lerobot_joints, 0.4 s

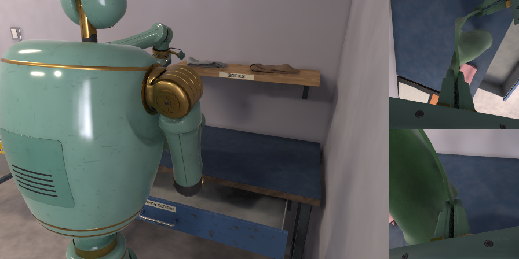R joints 20 0 -19 102 41 -60 -4, 570 -20 932, 72 56 -41, 61 -79 0, 3. L joints 96 12 -70 78 123 -142 27, 566 76 1115, 23 14 -96, -97 -3 -24, 3. Torso joints 341. Base. Camera -543 -535 1390, 86 35 -36, 38 -92 2
{"right_j1.pos": 20.3, "right_j2.pos": -0.1, "right_j3.pos": -19.3, "right_j4.pos": 101.7, "right_j5.pos": 40.7, "right_j6.pos": -59.8, "right_j7.pos": -3.6, "right_grip.pos": 3, "left_j1.pos": 95.5, "left_j2.pos": 12.1, "left_j3.pos": -70.0, "left_j4.pos": 77.7, "left_j5.pos": 123.1, "left_j6.pos": -142.2, "left_j7.pos": 27.1, "left_grip.pos": 3, "t1.pos": 341.1, "forward.pos": 0.0, "left.pos": 0.0, "turn_left.pos": 0.0}

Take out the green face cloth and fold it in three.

{"right_j1.pos": 22.4, "right_j2.pos": 1.3, "right_j3.pos": -19.5, "right_j4.pos": 102.0, "right_j5.pos": 42.6, "right_j6.pos": -63.8, "right_j7.pos": -3.2, "right_grip.pos": 4, "left_j1.pos": 94.8, "left_j2.pos": 12.4, "left_j3.pos": -69.0, "left_j4.pos": 77.8, "left_j5.pos": 121.9, "left_j6.pos": -141.7, "left_j7.pos": 26.0, "left_grip.pos": 4, "t1.pos": 341.1, "forward.pos": 0.0, "left.pos": 0.0, "turn_left.pos": 0.0}
